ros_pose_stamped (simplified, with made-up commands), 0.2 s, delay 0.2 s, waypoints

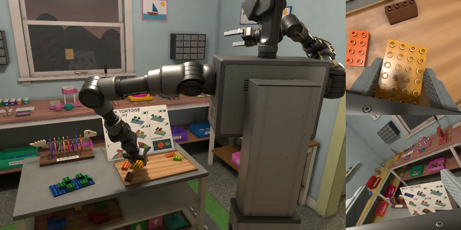R 487 33 696, 55 82 -16, 71 -56 -43, 110. L 350 497 62, 53 -13 -84, -22 -97 0, 63. Base. Camera -878 341 738, 95 -2 -31, -1 -100 2
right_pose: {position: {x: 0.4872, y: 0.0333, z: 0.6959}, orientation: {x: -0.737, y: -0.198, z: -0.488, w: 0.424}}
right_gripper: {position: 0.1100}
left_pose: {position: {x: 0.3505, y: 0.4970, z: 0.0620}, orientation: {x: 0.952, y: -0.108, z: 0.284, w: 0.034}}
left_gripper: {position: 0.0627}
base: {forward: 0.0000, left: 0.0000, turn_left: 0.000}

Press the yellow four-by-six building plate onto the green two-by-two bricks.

right_pose: {position: {x: 0.4875, y: 0.0326, z: 0.6958}, orientation: {x: -0.736, y: -0.198, z: -0.488, w: 0.424}}
left_pose: {position: {x: 0.3347, y: 0.5373, z: 0.0702}, orientation: {x: 0.956, y: 0.049, z: 0.288, w: -0.012}}
left_gripper: {position: 0.0532}
